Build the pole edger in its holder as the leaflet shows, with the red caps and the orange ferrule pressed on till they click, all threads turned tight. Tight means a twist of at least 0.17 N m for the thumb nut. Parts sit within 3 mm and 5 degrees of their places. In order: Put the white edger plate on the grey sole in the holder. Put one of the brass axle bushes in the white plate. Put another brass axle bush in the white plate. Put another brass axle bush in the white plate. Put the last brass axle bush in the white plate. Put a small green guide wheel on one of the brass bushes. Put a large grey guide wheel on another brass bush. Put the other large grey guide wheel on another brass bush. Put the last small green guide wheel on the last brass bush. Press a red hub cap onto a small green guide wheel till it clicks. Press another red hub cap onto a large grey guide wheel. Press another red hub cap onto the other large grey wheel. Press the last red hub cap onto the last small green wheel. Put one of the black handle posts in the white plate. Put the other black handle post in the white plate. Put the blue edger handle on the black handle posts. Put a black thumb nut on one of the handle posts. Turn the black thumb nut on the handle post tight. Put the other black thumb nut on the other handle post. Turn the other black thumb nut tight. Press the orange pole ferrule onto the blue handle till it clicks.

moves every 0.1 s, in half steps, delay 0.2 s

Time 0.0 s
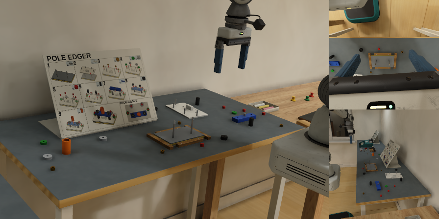C519 R558576578500600500429500430110e646488584

hold
B497500500
B488500500
B476500500
B465500500
B458500500
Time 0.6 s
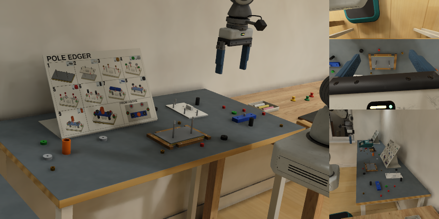C519 R560577576500600500429500430110e647488582

B454500500
B454500500
B458500500
B465500500
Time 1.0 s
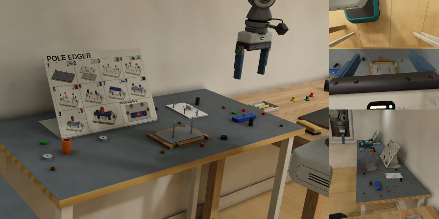C519 R573576564500600500429500430110e659488570

B475500500
hold
B498500505
B504500516
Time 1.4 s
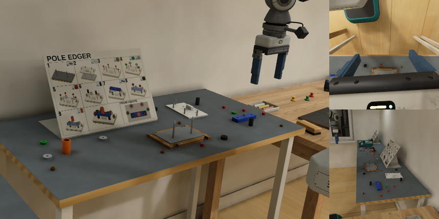C519 R582576554499600500429500430110e669488560

B509500532
B514501549
R499500498 B517501564
B521501579
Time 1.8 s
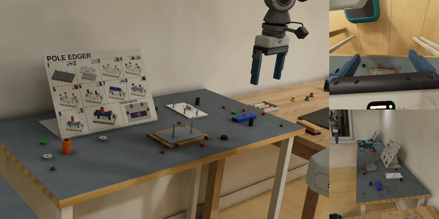C519 R580576552499600500431500427110e668488560

R500500497 B523502592
B526503604
B526502609
B526503614
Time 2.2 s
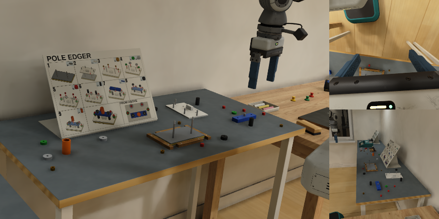C519 R575576541499600500443500418110e661488563

R502498499500498500500 B527505616
B525504612
R500500500500500500500 B520503605
B521507594
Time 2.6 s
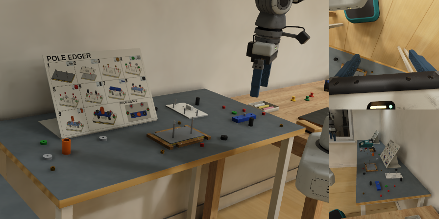C519 R570577524500600500464500407110e649488564

R498502498 B519510575
R489508495 B513504550
B508504538
R504496504 B504506522
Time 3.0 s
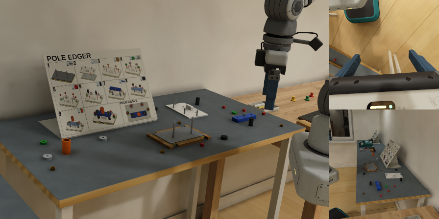C519 R572577505500600500486500401110e641488563

R492504494 B500506510
B502506497
B506506483
B510506465
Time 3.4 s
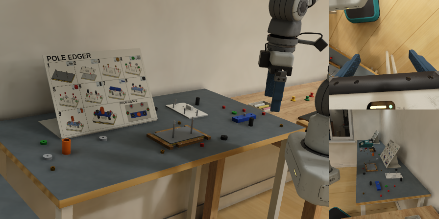C519 R574576503500600500490500400110e638488563

R494502500500502500500 B514506443
R498500504 B518505422
R498500504 B520504405
B522504390
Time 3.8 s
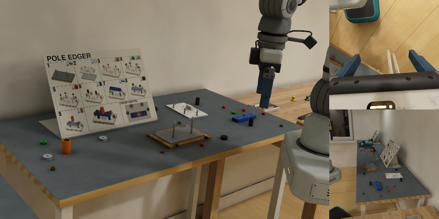C519 R567576508499600500485500401110e634488564

B524503379
R500500500 B525501372
R497500505 B525501365
B523501367
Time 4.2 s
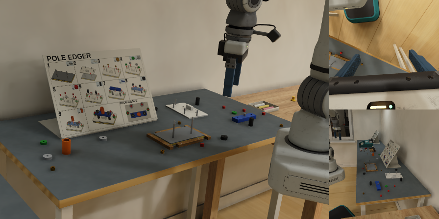C519 R549576526499600500468500405110e626488569

B523499374
B523497383
B519498393
B517497406
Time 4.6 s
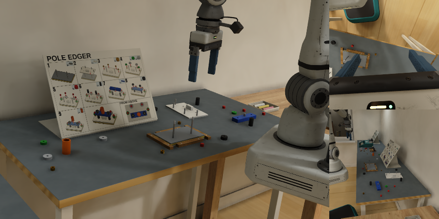C519 R533576554499600500447500415110e618488577

B515494428
R500500507 B510495446
R500500493 B505496464
hold
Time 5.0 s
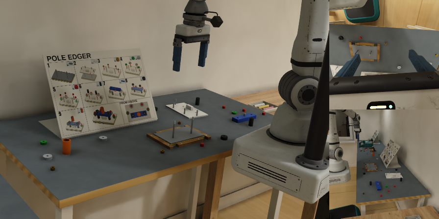C519 R526576576499600500432499427110e614488583

hold
R500500500
R501500494
hold
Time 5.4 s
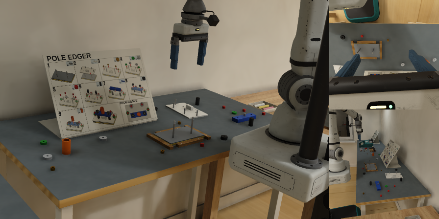C519 R525576579499600500429500429110e613488584

hold
hold
hold
hold
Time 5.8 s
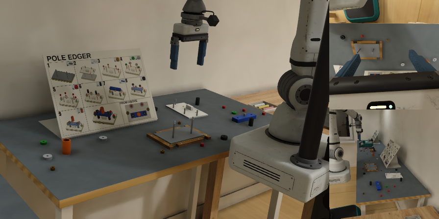C519 R525576578499600500429500429110e613488584

R502506512 B500500500
R504514527502502499460
R506526552502502499460
R509536572500502500460
R512544588500504500460
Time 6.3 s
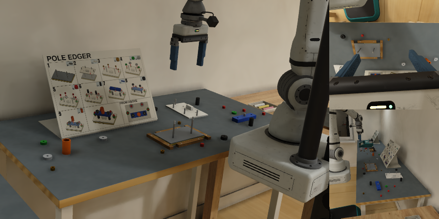C519 R525578581499600501429500430110e612488585

R513548595500504500460
R512550598500504500460
R512552598500504500460
R512550598502504499460
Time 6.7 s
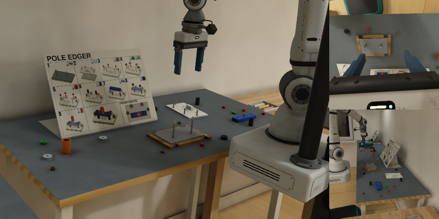C519 R528586598500600500427500431081e610488586

R512550598502504499465
R512550598
R514552600501504502500
R514552600503504500500
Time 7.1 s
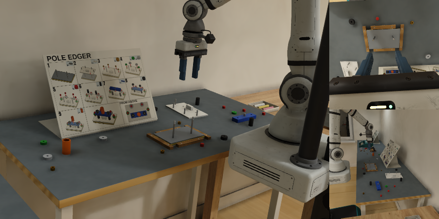C519 R530597618500600500425500433045e603489590

R512550598503504500500
R512550598502504499500
R512550598500504500500
R511552599501504502500
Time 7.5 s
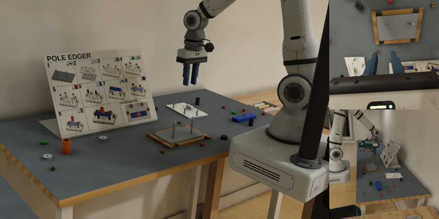C519 R533607638500600500424500435028e594492599

R512552598503504500500
R512550598502504499500
R511550599
R511552599501504502500
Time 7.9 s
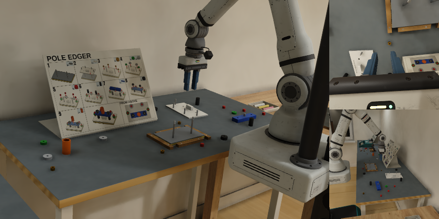C519 R536618658500600500422500438028e586497612

R512552598503504500500
R512550598502504499500
R511550596502504499500
R511550584
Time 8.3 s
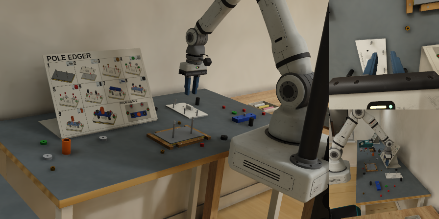C519 R538628679500600500420500440028e580505628

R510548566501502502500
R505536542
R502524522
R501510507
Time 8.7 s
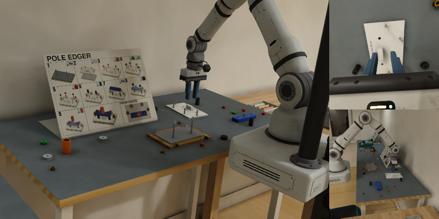C519 R540639696500600500419500441028e577515642

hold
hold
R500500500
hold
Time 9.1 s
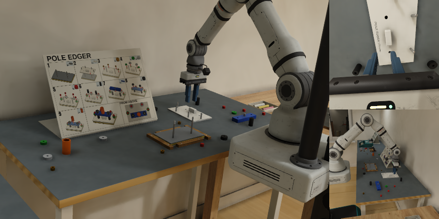C519 R540642699500600500419500441028e576518645

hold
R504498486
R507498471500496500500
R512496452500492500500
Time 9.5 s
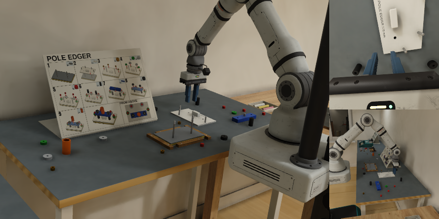C519 R540642699500600500419500441028e576518645

R516496441500490500500
R516496446500492500500
R511498463500494500500
R505498483
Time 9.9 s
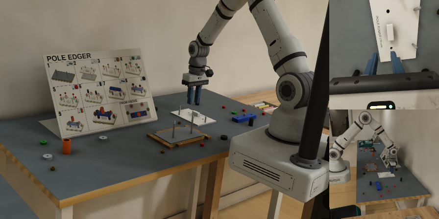C519 R543641690500600500422500438028e578514640

R501500494
hold
hold
R502500490
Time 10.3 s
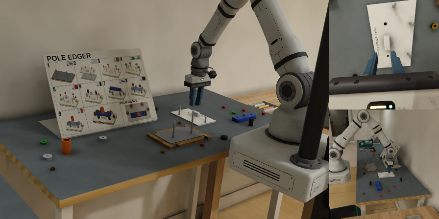C519 R544641685500600500423500436028e578512637

R506500479
R507498474
R505498478500498500500
R504500486
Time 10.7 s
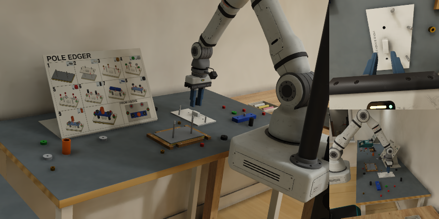C519 R545641683500600500423500436028e579511636

hold
hold
hold
R500518500
R500536500
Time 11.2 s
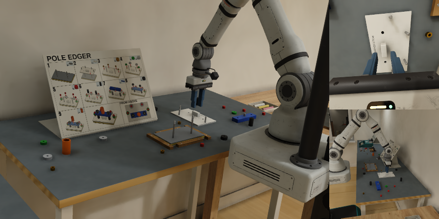C519 R546641680500600500424500435028e579510635

R500542500
R500534500
R502522499
R500514500
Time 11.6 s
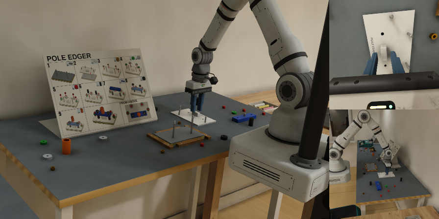C519 R545647680500600500424500435028e577513638

hold
R500502500
hold
R500500500500500500472
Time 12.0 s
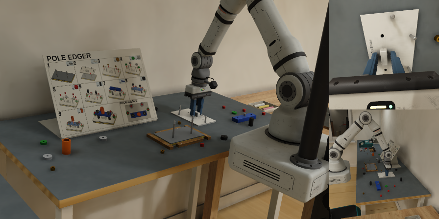C519 R546651680500600500424500435028e575515640

hold
hold
hold
hold
hold
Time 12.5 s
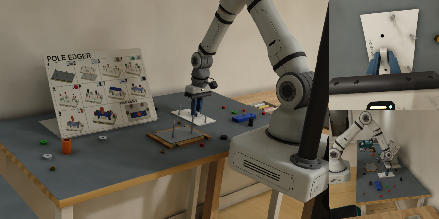C519 R545651680500600500424500435014e575515640

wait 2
R500488497500502500500
R499474496500504500500
R494460487500512500500
R487456474500522500500
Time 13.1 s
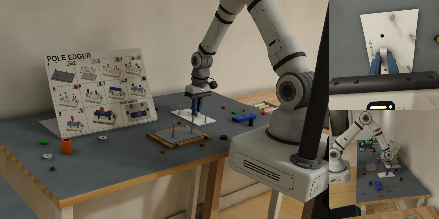C519 R545650680500600500424500436013e576514639

R476460458500538500500
R469468445500550500500
R465474438500556500500
R466476435500556500500
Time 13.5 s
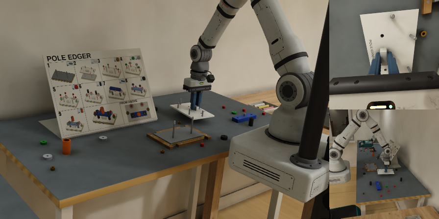C519 R543642675500600500414500449013e577509633

R466476435500558500500
R466478435498558501500
R464478436498558501500
R466480435498558501500
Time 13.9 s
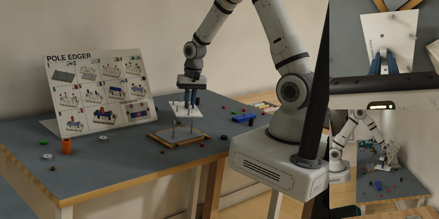C519 R536637662500600501401500487013e576505623

R466478435500560500500
R466478435500560500500
R464476436500558500500
R467478437498558501500
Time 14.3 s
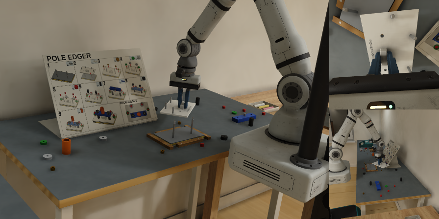C519 R528633649500600500404500529013e575502615

R468480441498554501500
R471482449498546501500
R480488462500534500500
R490492478500522500500
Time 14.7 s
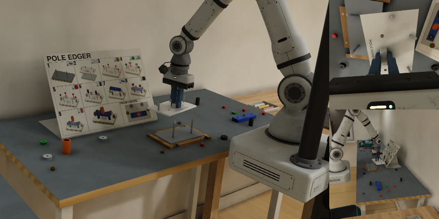C519 R521628636500600500424500565013e574500607

R495496491
hold
hold
hold
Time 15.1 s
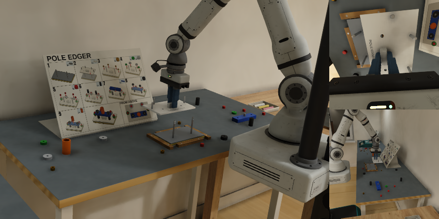C519 R518627630500600500437500577013e574499604

R519502479
R536506458
R546508445
R543508448501500502500
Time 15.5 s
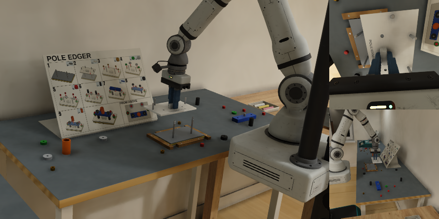C519 R521627627500600500437500577013e575499604

R534506460
R526504471
R513502484
R503500495500498500500
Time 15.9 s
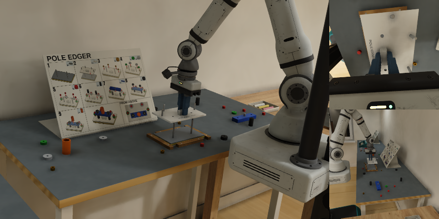C519 R529629618499600501436499577013e580496599

hold
R501498502500500500500
R500500500
R500500500
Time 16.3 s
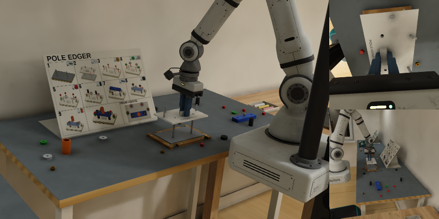C519 R530629617499600501436499577013e580495598

R500502500
R501504502
R500506500
R500508500
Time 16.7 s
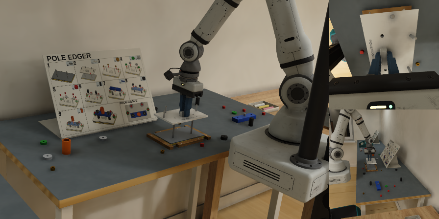C519 R530630617499600501436499577013e580496598

R502508499
R502508499
R500508500
R500508500
